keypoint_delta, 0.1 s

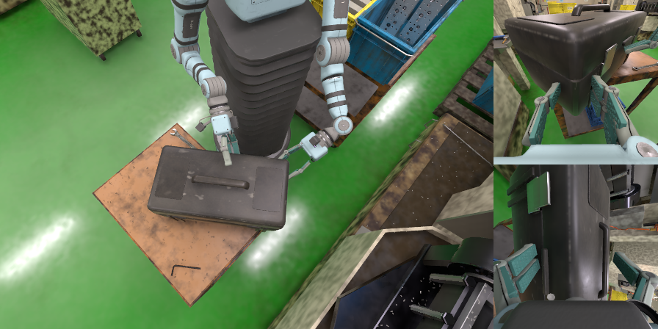R -38 746 290, 23 52 -83, -8 -83 -55, 120. L 147 813 291, -78 36 -52, -55 0 84, 53. Camera 1670, 1 94 35, 100 -1 0

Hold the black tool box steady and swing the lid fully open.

R498444478504513532502535503 L500500498502501496497501503
